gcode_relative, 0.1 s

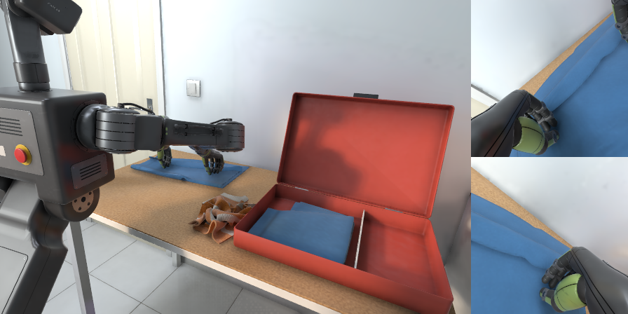R 623 -201 22, 14 -2 -99, 98 -17 14, 6, tips 15 37 124, 21 57 126, 4 57 125, -13 58 122, -28 60 110. L 611 32 21, 14 -2 -99, -98 17 -14, 4, tips 15 -37 124, 21 -57 125, 4 -57 125, -13 -58 121, -28 -59 109. Base. Camera -462 -667 501, 90 29 -33, 32 -95 4

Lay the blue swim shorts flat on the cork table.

T1 G91 G1 X0.0 Y0.0 Z0.0 A0.0 B0.0 C0.0 S6.6
T2 G91 G1 X0.0 Y0.0 Z0.0 A0.0 B0.0 C0.0 S6.8
T2 M100 (thumb) -0.1 1.2 -0.3
